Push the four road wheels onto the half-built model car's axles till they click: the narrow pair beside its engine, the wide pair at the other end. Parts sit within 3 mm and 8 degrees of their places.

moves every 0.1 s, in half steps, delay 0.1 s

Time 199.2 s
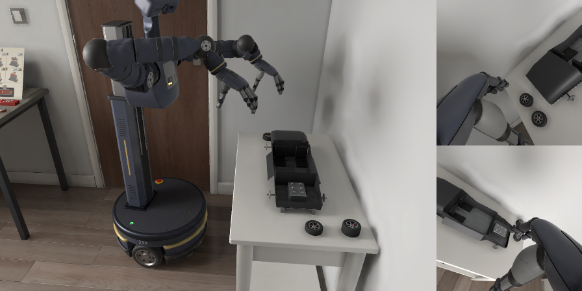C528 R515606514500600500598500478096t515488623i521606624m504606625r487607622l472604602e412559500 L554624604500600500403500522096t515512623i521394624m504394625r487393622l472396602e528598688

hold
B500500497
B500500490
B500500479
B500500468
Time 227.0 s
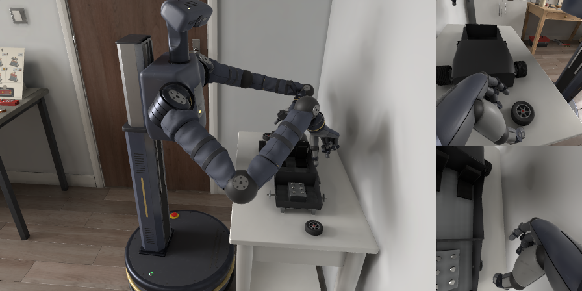C528 R588645492514596477567508573045t515506624i515588625m506544574r490540566l478539559e515636442 L570671610433575501503500600045t515494624i515412625m506457574r490460566l479461559e532629659

R480510449503468482500
R469516453499458475500
R464520452497456472500
R463524443492460467500
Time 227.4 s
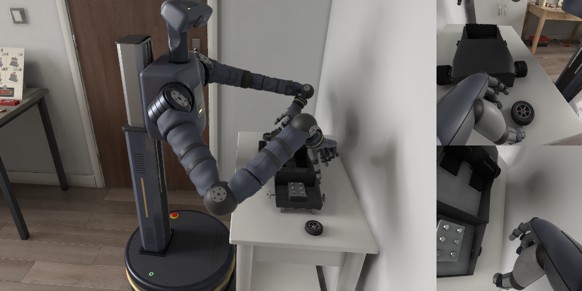C528 R584648480533593484548498588045t515506624i515588625m506544574r490540566l478539559e501638432 L570671610433575502503500600045t515494624i515412625m506457574r490460566l479461559e532629659

R464528433487470463500
R465536427484480458500
R466544425482486455500
R469548430482490459500
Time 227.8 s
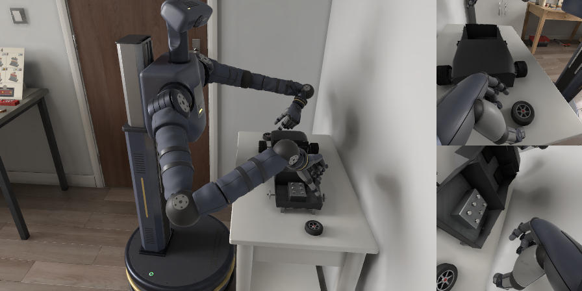C528 R577654466561578485528497596045t515506624i515588625m506544574r490540566l478539559e477638421 L570671610433575502503500600045t515494624i515412625m506457574r490460566l479461559e532629659

R475552440486494466500
R485552456490498476500
R491548473493500485500
R496532486496500493500
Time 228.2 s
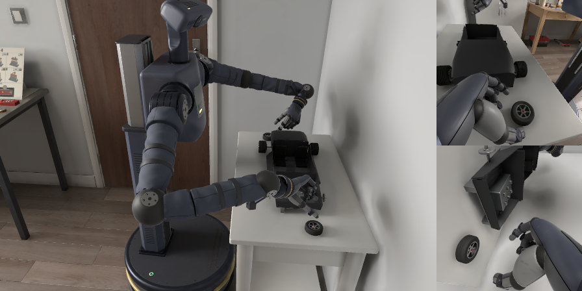C528 R573664454578560481524500597045t515506624i515588625m506544574r490540566l478539559e457633418 L570671610433575502503500600045t515494624i515412625m506457574r490460566l479461559e532629659

R497516495
hold
hold
hold
hold
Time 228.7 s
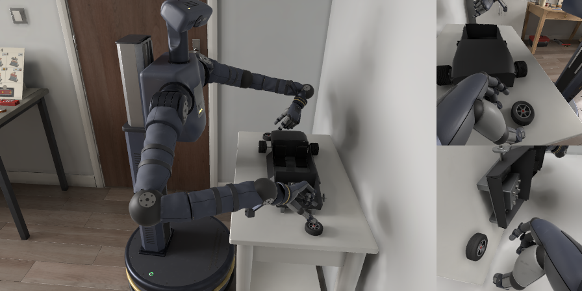C528 R573667453579559480524500597045t515506624i515588625m506544574r490540566l478539559e455634418 L570671610433575502503500600045t515494624i515412625m506457574r490460566l479461559e532629659

hold
R501498502
hold
R501500502
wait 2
R500520500 L488516496
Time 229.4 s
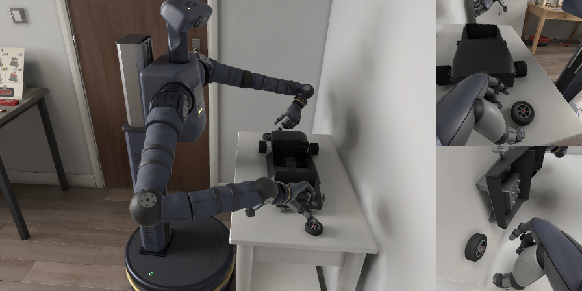C528 R573667453579559480524500597045t515506624i515588625m506544574r490540566l478539559e455635418 L570671610433575502503500600045t515494624i515412625m506457574r490460566l479461559e532629659

R500542500502498499500 L475534494
R500558500 L466544495501500502500
R499560498t499504500i500495500 L465546493t500496500i500504500
R500548500i500494500 L471538494t500495500i500505500
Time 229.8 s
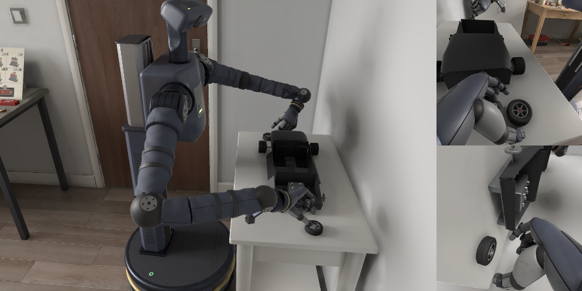C528 R573675453579559482523500597045t515506624i515588625m506544574r490540566l478539559e455639420 L566677609433574502503500600045t515494624i515412625m506457574r490460566l479461559e530631661

R500530500t500504500i500494500 L482524497i500505500
R500514500t500504500i500494500 L492512498t500496500i500505500
Rt500504500i500495500 L497504499t500496500i500505500
Rt500504500i500499500 Li500505500
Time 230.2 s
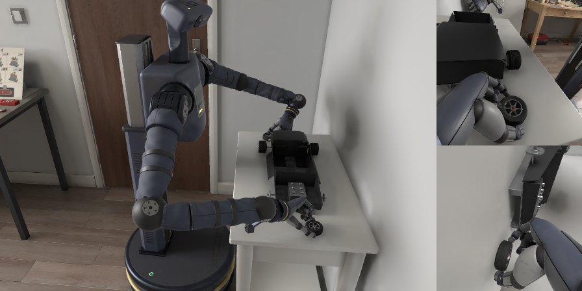C528 R573682453579558482523500597037t515510624i515581625m506544574r490540566l478539559e454643423 L561683608433574502503500600037t515489624i515418625m506457574r490460566l479461559e527633662

Rt500499500i500499500 Lt500501500i500501500
Rt501507500i501491500m500500499r500501499l501500499 Lt501493499i501508499m500500499r500500499l500500499
Rt501516498i502483498m500500497r500500497l501500497 Lt501484498i502516498m500500497r500500497l501500498
Rt501522497i502478496 Lt501478497i502521496l501500497
R500498500501500502500m500500497r500500497l501500497 L500498500m500500497r500500497
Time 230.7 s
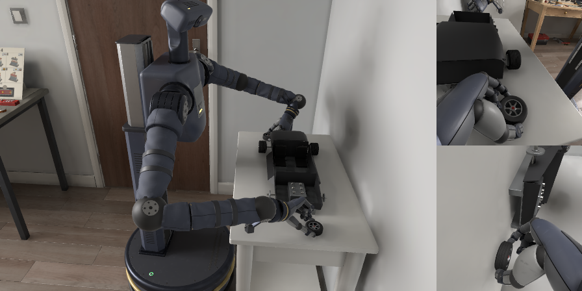C528 R573683453579559482523500597033t515513624i515578625m506544572r490540564l479539557e454643423 L561683608433574502503500600033t515487624i515422625m506457572r490460564l479461558e527633662

R502490499505504509500t501523496i502477495m500500497r500500497 L500488500t501477497i502522496m500500497r500500497l501500497
R502480499512508516500m500500497r500500497l500500498 L500476500501500497500t502477496m500500497r500500497e499482510
R503470498518512526500m500500497r500500497l500500498 L500458500499500494500m500500497r500500497l500499498
R505466497525516537500 L498440501498500492500m500500497r500500497l500500498
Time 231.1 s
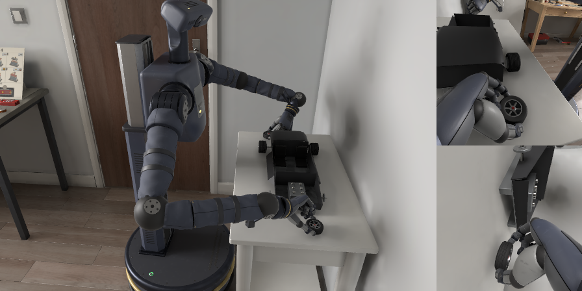C528 R573680453573566483527496596032t515513624i514577625m506544568r490540561l479539554e456641422 L561679608434575502503500600032t515486624i515422625m506457568r490460561l480461554e527632663

R510470497528518542500m500500497r500501497l500501498 L498424501499500491500
R511478495530518542500 L499416498499500491500i502523495m500500497r500499498l500499498
R511482495530518542500m500500497 L494420487500500488500
R511486495529518543500m500501498r500501499l500501499 L491428473500502484500
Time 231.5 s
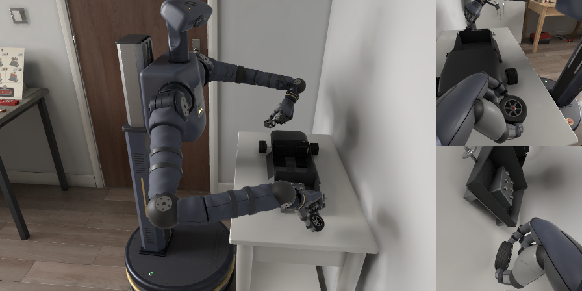C528 R574675452547588491542487590032t515513624i514577625m506544565r490540558l479540552e465638420 L561663608440580501503500600032t515486624i515422625m506457565r490460558l479460552e525625667

R513488494529518543500 L484444451498502478500i503523496m500499499r500499499l500499499
R513490494530518542500 L480460428497500472500
R512494493530518542500r499501499l500501499 L472476407496500467500e506492499
R512500493529518543500 L466486390496502463500t501478496m500499499r499499499l500499500
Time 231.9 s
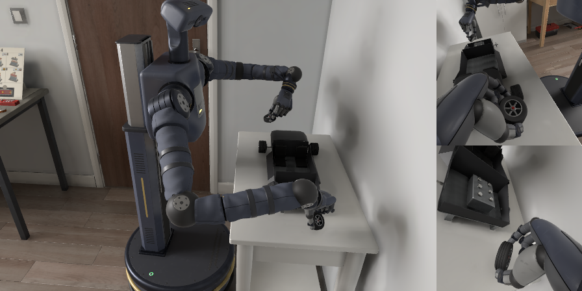C528 R575673452515598508559484579033t515513624i514577625m506545563r490541557l478541551e477639422 L558652595456590501504501600032t515486624i515422625m506456563r491459557l478459551e524622669

R512506493529520543500 L463494382497502460500
R512508493529520543500 L462496380497500460500
R512508493528518542500 L462498380497500460500
R510510494528518542500 L464498379497502460500
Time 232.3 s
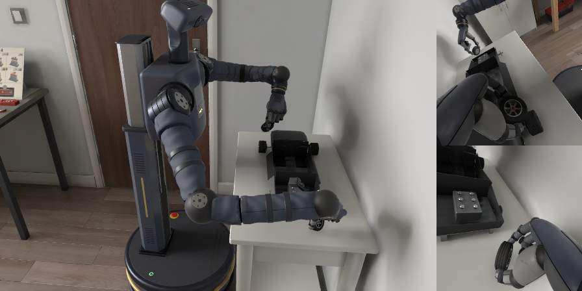C528 R577674451486594530574490566033t515513624i514577625m506545563r490542556l478542551e489639426 L551651570484599500505500600033t515486624i515422625m506455562r490458556l478458551e530623664

R509512495525516537500 L464500379497502460500
R507514496519512528500 L462500380496500458500
R502514496509506515500 L462502380496500458500
R502510499504502507500t500517497i503483497r500501500 L462504380496502458500
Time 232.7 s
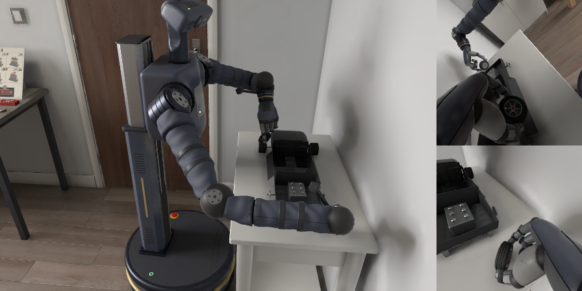C528 R578677451468582548582499557033t515513624i514577625m506545563r490542556l478542551e498639431 L544651544515599498507501600033t515486624i515422625m506455562r490458556l478458551e543628647

R500506500t500506500i501494500 L461508378496502458500
Rt500499500i500501500r500499500 L464514379496502458500
Rt500498500i499502500r500499500 L465522381497502457500
R500502500497500499500t500497500i499503500 L464528384497500457500
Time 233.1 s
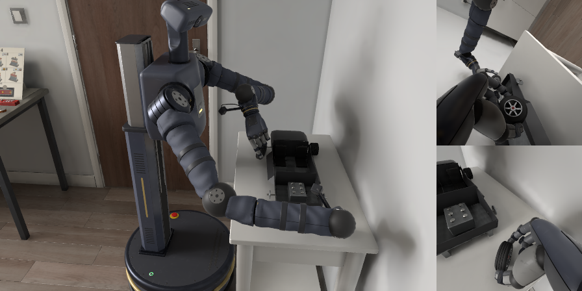C528 R578678451467581549582500557036t515511624i514579625m506545563r490542556l478542551e500639432 L538653518543590495509501600033t515486624i515422625m506455562r490458556l478458551e553633616

R498500501488500491500t500496500i500504500 L470532392496500458500
R496498505475500482500i500505500m500499505r500500503l500498504 L477536404498502462500
R494496509463502473500t500499500i501503500m500498507r500499503l500499503 L488534426497502469500e473518425
R494494509458502469500t500501500m500499507r500499507l501498505 L497530448497502476500e470532458
